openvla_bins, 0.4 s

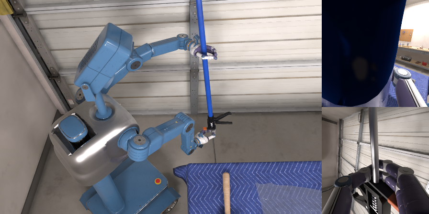R 353 156 1868, 78 -45 44, -62 -40 67, 0, tips 0 -5 143, 12 3 144, -12 2 144. L 271 -260 1431, 64 48 -60, -75 54 -37, 0, tips 0 0 144, 12 -10 146, -12 -9 146. Camera 2216, -9 -61 -78

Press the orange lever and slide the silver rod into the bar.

103 105 144 134 118 128 0 128 128 128 128 128 128 128 128 128 118 115 131 130 121 125 0 128 128 128 128 128 128 128 128 128
